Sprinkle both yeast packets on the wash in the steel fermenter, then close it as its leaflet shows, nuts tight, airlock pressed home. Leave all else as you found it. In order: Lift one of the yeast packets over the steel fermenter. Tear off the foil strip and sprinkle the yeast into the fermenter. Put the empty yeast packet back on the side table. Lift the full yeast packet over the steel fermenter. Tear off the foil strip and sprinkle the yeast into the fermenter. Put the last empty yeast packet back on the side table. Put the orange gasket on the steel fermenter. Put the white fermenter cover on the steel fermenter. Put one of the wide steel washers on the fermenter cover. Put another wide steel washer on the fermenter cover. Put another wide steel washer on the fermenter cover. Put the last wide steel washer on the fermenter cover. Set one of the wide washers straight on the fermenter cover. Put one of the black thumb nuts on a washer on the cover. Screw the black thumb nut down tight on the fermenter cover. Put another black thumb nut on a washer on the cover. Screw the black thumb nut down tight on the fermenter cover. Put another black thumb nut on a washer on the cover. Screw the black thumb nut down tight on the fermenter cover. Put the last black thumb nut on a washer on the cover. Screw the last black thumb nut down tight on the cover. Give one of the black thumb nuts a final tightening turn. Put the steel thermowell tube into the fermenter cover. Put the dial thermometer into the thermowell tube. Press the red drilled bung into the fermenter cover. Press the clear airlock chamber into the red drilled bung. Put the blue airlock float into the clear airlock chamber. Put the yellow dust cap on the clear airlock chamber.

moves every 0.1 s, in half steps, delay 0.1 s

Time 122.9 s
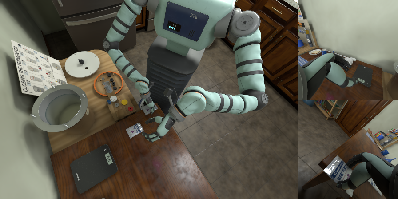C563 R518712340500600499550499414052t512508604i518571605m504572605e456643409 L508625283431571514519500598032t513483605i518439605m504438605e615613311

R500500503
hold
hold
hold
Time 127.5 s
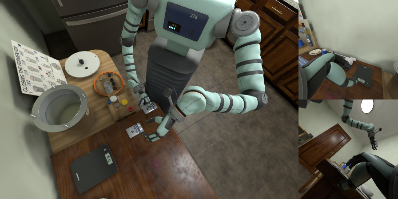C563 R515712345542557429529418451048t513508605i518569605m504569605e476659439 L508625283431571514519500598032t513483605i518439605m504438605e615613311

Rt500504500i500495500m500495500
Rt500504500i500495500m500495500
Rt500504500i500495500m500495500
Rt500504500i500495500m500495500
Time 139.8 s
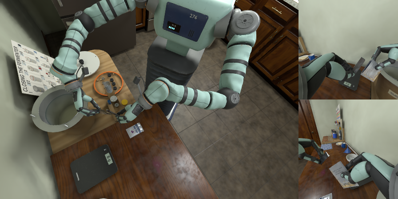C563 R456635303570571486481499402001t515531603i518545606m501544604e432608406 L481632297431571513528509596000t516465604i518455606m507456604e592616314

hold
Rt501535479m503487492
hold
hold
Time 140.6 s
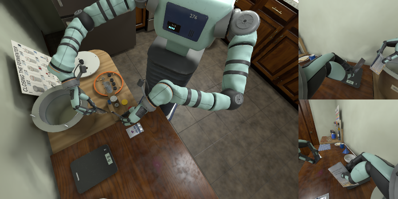C563 R451634304567572483479496402002t513530604i518545606m503546605e431608408 L485636296435575514531510595000t514465604i518455606m504455605e594617313

R419488530484510512500t498516494i499485493 L559568488489510479500t501483492i499515493m500504498e544500496
R410488532482512514500t499515495i498488495m501492496 L563574487489512477500t501484493i498514494m501504498
R407492535482514517500t501515495i499490496 L567578485490512475500t501485494i498512494
R407498535482512517500t503515495m500494497 L567578485490512475500m500504498
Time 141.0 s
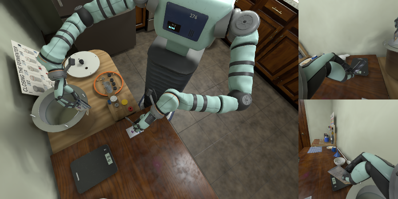C563 R432633310558575468471482406004t509528604i515543605m504546605e429609417 L498652293449585512540511591000t513466604i516455606m504454605e604617313

R408504533482512517500t503514495i501491496 L566578487490512475500t502486494
R408508533483512519500 L564578485490512475500i499510495e527500503
R408514533484512521500t502514496 L566580484490512475500i498509496e523498502
R412518532485512519500i500492497 L566578484490512475500t502486495m500504498e519502503
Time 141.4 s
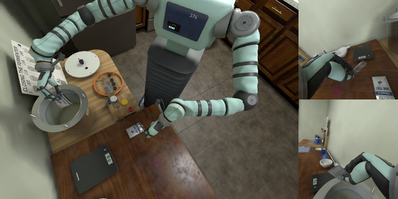C563 R410634317544577453467465412004t510528604i517543605m503546605e429613424 L513671289467594509550510586000t513466604i519456605m503454605e612618314

R424518528488510516500 L564580485491510474500e514506505
R436514523489508515500t503514496 L566578487491510474500e510506504
R453510517492506512500 L563576487493512475500
R471506511493506507500 L560574487493512475500
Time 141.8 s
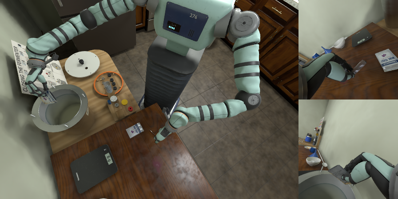C563 R392639323531576443466453418004t511528604i517544606m503546605e431617423 L529691285489599504560504580000t513466604i518455605m503454605e616620315

R488500505 L549566490493508481500
L535556494495506488500
R503496503 L521548497498504493500
R503496503501500501500 L511542499498502496500
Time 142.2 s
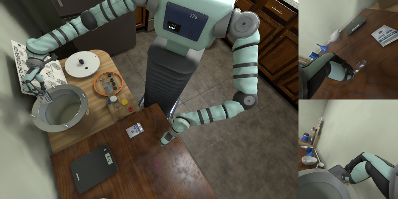C563 R390640323529576441465451420004t511528604i517544606m503546605e431618423 L537703283499600501564500577000t513466604i518455605m503454605e616623316

L504538501
L501530501
Rt503513495 L501516501
hold
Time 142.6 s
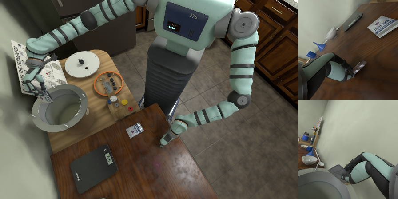C563 R390640324529576442465452420004t511528604i517544606m503546605e431618423 L538712283501600500564499576000t513466604i518455605m503454605e613627319

hold
hold
hold
hold
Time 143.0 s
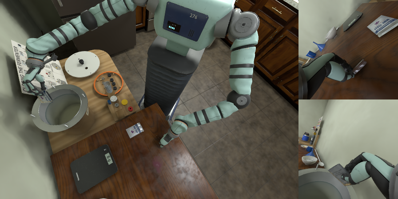C563 R390640324529576442466452420004t512528604i517544606m503545605e431618423 L538712283501600500564499576000t513466604i518455605m503454605e613628319

L501498501
L500498500
hold
L501498501
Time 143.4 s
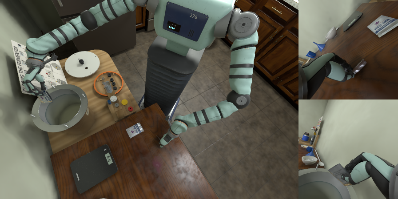C563 R390640324529576442466452420004t512528604i517544606m503545605e431618423 L537712283501600500564499576000t513466604i518455605m503454605e613628319

hold
hold
Lt501493498i499505498m500502499
Rt503513496 Lt501500500i500501500m500501500
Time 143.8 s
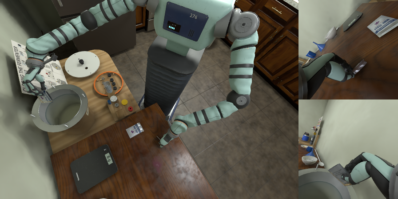C563 R390640324529576442466452420004t512528604i517544606m503545605e431618423 L537712283501600500564499576000t513466604i518455605m503454605e613628319

Lt500501500i500499500m500499500
Lt500501500i500498500m500498500
Lt500501500i500498500m500497500
Lt500502500i500497500m500496500
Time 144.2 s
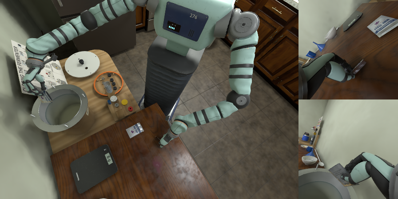C563 R390640324529576442465452420004t513528604i517544606m503545605e431618423 L537712283501600500564499576003t513468605i518453605m503453605e613628319

Lt500508499i500492499m500491500
Lt500513500i500487500m500487501
Lt500512500i500488500m500489500
hold
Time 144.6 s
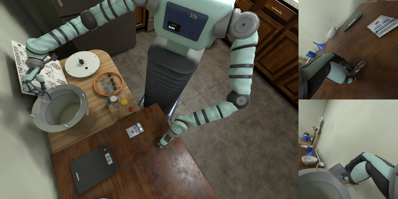C563 R390640324529576442466452420004t513528604i517544606m503545605e431618423 L537712283501600500564499576025t513479605i518442605m503441605e613628319

hold
Lt500502500
hold
hold
R503494500499498504500 L501488501
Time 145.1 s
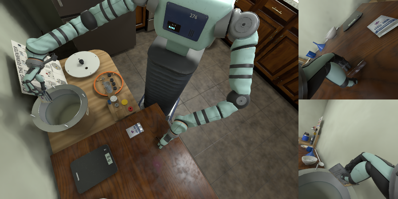C563 R390640324529576442466452420004t513528604i517544606m503545605e431618423 L537712283501600500564499576032t513483605i518439605m503438605e613628319

R503494500498498509500 L501472501e505480488
R501492499499496516500 L501454501501498501500
R501490499500492521500 L499440499502498504500
R501490499500490527500 L490428496503496508500
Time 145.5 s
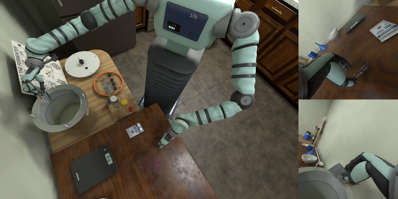C563 R389639323524578442472448419004t513528604i517544606m503545605e431618423 L537705283500600500564500577032t513483605i518439605m503438605e614625317

R499490499499490531500 L480416493507490517500
R497488497499488534500 L474408490510486522500
R500490497499488534500 L470404489511484523500e509464484
R500490497499490534500 L467400489511484526500e506464484
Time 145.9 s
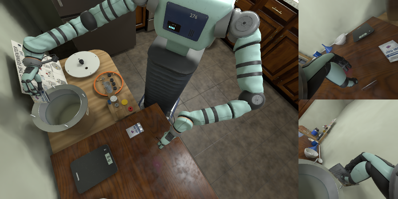C563 R388638322509582443492444418004t513528604i517544606m503545605e431618421 L532687282487599505557503582032t513483605i518439605m503438605e619618314

R499490499499490534500 L467400492511484526500e508468488
R499488499499488534500 L467398495511484526500e505472491
R501490499498488533500 L467398498511484529500e502474491
R507492498499490531500 L469400499513482528500
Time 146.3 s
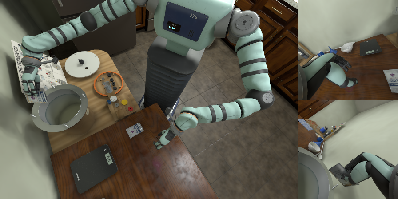C563 R387636322493581442514444419004t513528604i517544606m503545605e431618421 L523665280466594511545506589032t513483605i518439605m503438605e620611311

R514492499499492528500 L468402503513482528500
R518492500500492527500 L466402507514482529500
R520492502500490527500 L469404510516482527500
R521492500499490526500 L472410510514484526500
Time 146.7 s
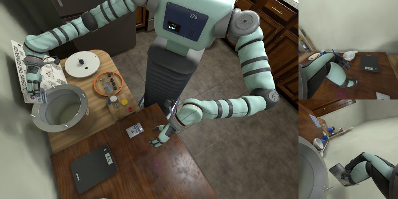C563 R389635321479578441531448420004t513528604i517544606m503545605e432619422 L515643281446583514531504595032t513483605i518439605m503438605e620606310

R520494499499492526500 L475420510511484523500
R520494499500492527500 L479438508510488519500
R521494500500490527500 L486456506506492514500
R524494500499490526500 L493472505503496508500
